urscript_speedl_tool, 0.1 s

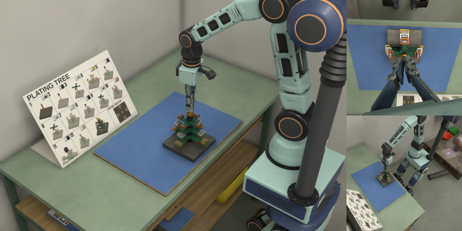R 59 957 1286, 0 100 0, -36 0 -93, 5. Base. Camera 1156, 0 61 79, 100 0 0

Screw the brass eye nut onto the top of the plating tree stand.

speedl(in_tool([0.000, 0.000, 0.000, 0.00, 0.00, 0.00]), a=5)
rq_move(255)
set_base([0.000, 0.000, 0.00])
